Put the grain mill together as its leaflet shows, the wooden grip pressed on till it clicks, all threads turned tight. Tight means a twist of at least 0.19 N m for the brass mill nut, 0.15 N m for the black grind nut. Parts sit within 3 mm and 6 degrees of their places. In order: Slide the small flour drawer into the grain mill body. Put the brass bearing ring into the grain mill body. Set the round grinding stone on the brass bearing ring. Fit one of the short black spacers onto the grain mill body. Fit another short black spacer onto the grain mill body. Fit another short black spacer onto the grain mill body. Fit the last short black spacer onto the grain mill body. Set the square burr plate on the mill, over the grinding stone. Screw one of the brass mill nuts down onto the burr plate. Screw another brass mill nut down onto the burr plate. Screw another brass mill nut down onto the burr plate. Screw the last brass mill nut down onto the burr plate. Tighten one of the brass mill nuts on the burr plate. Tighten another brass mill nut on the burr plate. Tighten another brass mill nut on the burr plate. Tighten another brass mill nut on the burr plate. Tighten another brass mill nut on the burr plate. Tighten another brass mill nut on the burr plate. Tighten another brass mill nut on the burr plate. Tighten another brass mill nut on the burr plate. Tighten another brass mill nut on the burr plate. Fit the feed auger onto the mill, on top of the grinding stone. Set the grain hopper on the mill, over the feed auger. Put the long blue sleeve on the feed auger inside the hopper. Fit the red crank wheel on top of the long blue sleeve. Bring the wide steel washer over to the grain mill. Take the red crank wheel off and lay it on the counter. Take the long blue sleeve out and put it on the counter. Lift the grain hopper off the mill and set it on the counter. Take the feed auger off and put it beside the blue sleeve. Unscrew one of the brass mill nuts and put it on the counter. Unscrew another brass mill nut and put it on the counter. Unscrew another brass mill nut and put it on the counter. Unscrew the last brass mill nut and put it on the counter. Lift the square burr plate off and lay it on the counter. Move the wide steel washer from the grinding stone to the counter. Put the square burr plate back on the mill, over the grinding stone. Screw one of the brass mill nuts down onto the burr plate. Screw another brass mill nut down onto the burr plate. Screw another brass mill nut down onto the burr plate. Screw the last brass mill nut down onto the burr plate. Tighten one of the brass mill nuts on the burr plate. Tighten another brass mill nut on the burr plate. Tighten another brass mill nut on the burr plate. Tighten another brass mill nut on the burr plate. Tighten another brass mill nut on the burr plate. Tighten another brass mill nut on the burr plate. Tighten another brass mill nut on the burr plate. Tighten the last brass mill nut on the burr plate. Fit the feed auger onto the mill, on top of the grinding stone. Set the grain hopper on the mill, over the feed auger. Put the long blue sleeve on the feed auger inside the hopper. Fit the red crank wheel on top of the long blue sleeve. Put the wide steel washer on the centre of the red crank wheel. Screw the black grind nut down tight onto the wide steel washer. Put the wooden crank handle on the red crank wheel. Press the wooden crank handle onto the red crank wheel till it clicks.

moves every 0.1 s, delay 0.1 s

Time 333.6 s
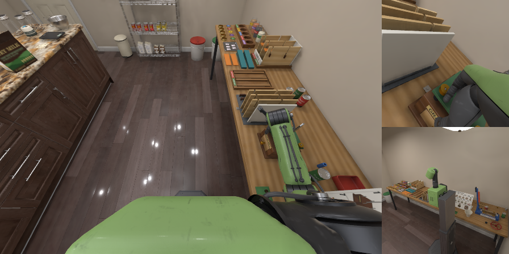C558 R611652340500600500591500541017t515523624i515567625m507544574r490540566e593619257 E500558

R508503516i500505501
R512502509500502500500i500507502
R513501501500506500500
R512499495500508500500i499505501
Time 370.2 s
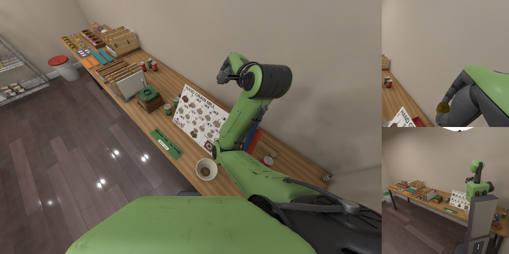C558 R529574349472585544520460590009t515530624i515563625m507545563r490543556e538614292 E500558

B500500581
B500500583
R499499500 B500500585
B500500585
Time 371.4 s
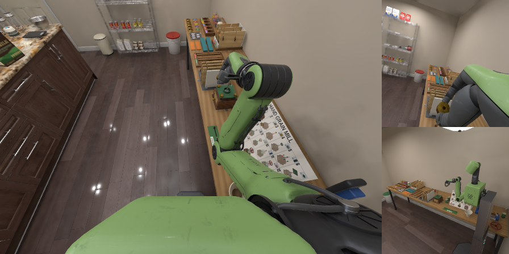C558 R529574349472585544520460590009t515530624i515563625m507545563r490543556e538614292 E500558

B500500535
R501499499 B500500526
B500500516
R501500500
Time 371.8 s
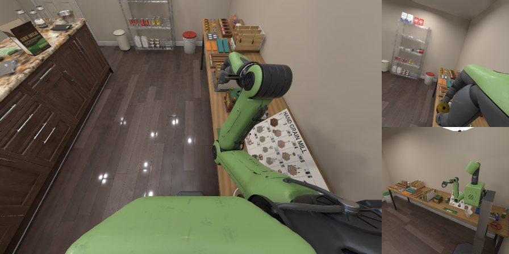C558 R530574349472585544520460590009t515530624i515563625m507545563r490543556e537614293 E500558

B503500501
R501500499 B508500499
R500500500500500500500 B515500499
B521500500
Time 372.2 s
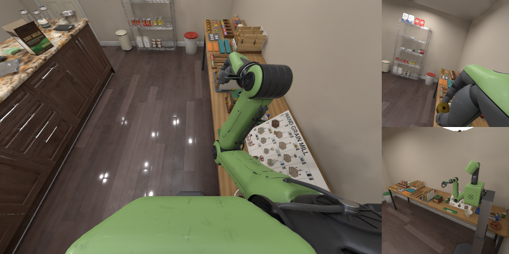C558 R530574349472585544520460589009t515530624i515563625m507545563r490543556e536614293 E500558

B527500500
R500501503 B533500500
B539500500
B544500501
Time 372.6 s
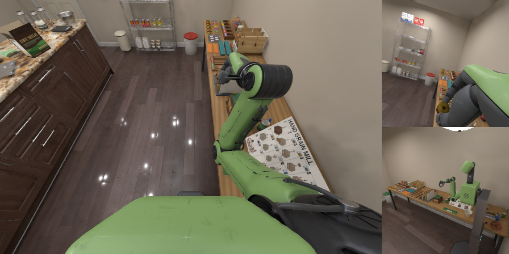C558 R530574349472585544520460590009t515530624i515563625m507545563r490543556e536614291 E500558

B549500501
B554500500
B558500500
B561500500
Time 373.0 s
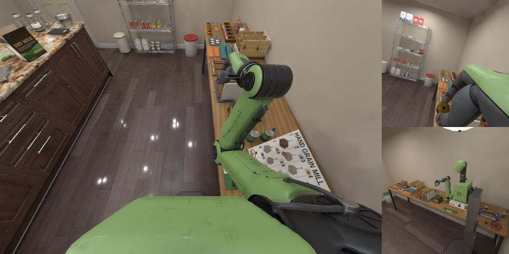C558 R530574349472585544520460590009t515530624i515563625m507545563r490543556e536614290 E500558

B565500500
B568500499
B571500499
B573500499
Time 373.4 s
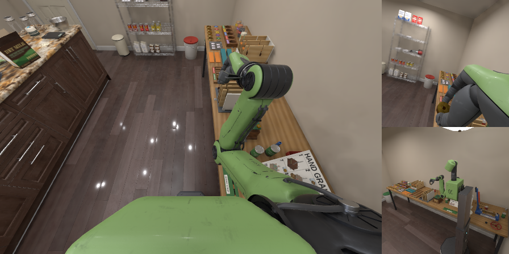C558 R530574349472585544520460590009t515530624i515563625m507545563r490543556e536614290 E500558

B575500500
B575500500
B576500500
B576500499
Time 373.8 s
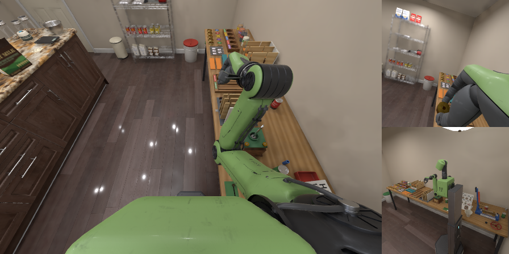C558 R530574349472585544520460590009t515530624i515563625m507545563r490543556e536614293 E500558

B576500499
B575500500
B573500500
B571500500
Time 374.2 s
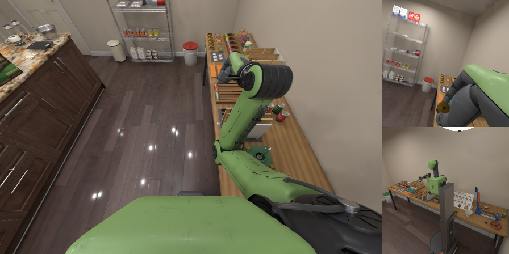C558 R530574349472585544520460590009t515530624i515563625m507545563r490543556e536614293 E500558

B568500499
B565500500
B562500500
B558500500
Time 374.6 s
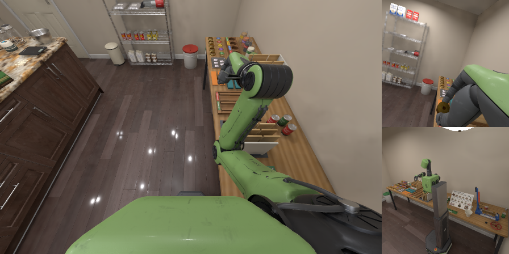C558 R530574349472585544520460590009t515530624i515563625m507545563r490543556e536614293 E500558

B554500499
B549500499
B544500500
B539500500
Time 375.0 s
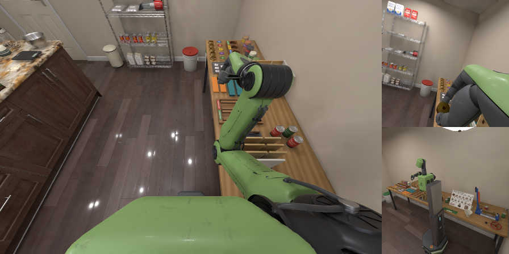C558 R530574349472585544520461590009t515530624i515563625m507545563r490543556e536614290 E500558

B533500500
B527500500
B521500500
B516500500
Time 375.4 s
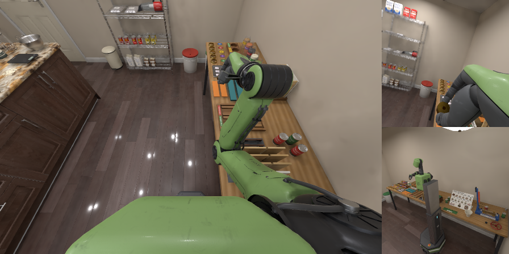C558 R530574349472585544520461590009t515530624i515563625m507545563r490543556e536614291 E500558

B509500500
B504500500
B504500500
B509500499
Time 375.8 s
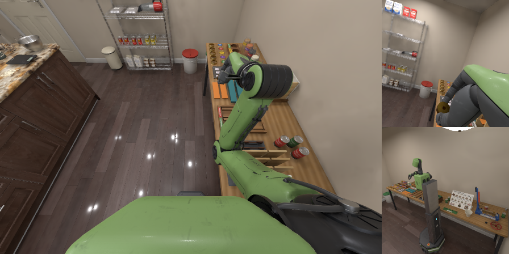C558 R530574349472585544520460590009t515530624i515563625m507545563r490543556e536614293 E500558

B516500499
B523500500
B529500500
B535500500
